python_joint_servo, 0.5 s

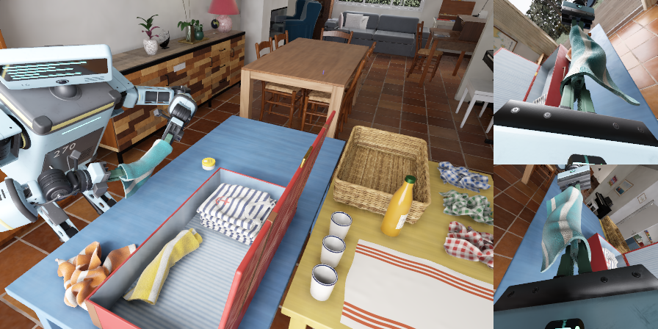R joints 90 62 -57 131 101 -29 100, 461 -87 150, 27 92 -27, 57 7 82, 9. L joints 92 67 -60 130 112 -27 88, 462 110 151, 27 -92 -27, -56 7 -82, 8. Torso joints 287. Base. Camera 1166 -675 740, -35 77 -54, 90 44 4
right.servo_j([1.563, 1.083, -0.991, 2.278, 1.759, -0.505, 1.737])
right.gripper.move(0.009)
left.servo_j([1.608, 1.166, -1.046, 2.263, 1.961, -0.478, 1.539])
left.gripper.move(0.008)
torso.move(0.287)
base.move(0.000, 0.000, 0.000)

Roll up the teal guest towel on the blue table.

right.servo_j([1.536, 1.001, -0.911, 2.126, 2.104, -0.725, 1.520])
right.gripper.move(0.005)
left.servo_j([1.580, 1.084, -0.969, 2.120, 2.231, -0.710, 1.399])
left.gripper.move(0.005)
